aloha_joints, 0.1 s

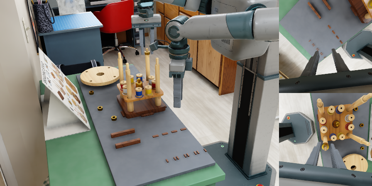R joints 105 23 -88 113 -75 91 17, 496 -38 253, 1 0 -100, 96 -27 1, 32. L joints 126 59 -124 115 -75 81 18, 525 366 213, 0 0 -100, -51 -86 0, 45. Torso joints 735. Base. Camera 917 1204 749, -25 -84 -48, -95 31 -5
[2.199, 1.038, -2.161, 2.001, -1.310, 1.417, 0.311, 0.35, 1.831, 0.402, -1.538, 1.981, -1.308, 1.596, 0.290, 0.25, 0.735, 0.000, 0.000, 0.000]

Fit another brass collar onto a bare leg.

[2.198, 1.039, -2.161, 2.002, -1.312, 1.416, 0.311, 0.35, 1.863, 0.402, -1.519, 1.954, -1.270, 1.620, 0.270, 0.25, 0.735, 0.000, 0.000, 0.000]
